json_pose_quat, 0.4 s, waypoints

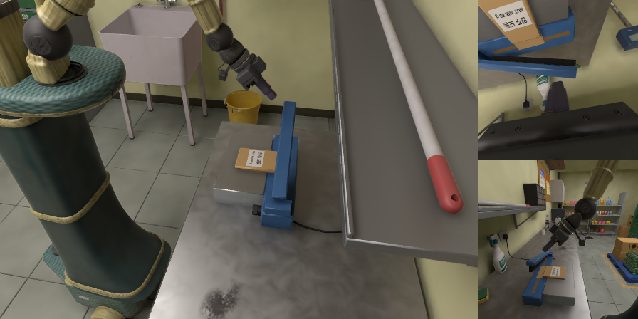R 636 156 261, 67 7 -74, -10 100 1, 0. Camera 779 -738 783, -20 73 -65, 97 26 -1
{"arm": {"position": [0.636, 0.156, 0.261], "rotation": [0.363, -0.043, 0.931, 0.023], "gripper": 0.000}}

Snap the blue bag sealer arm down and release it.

{"arm": {"position": [0.682, 0.179, 0.231], "rotation": [0.423, -0.039, 0.905, 0.023]}}
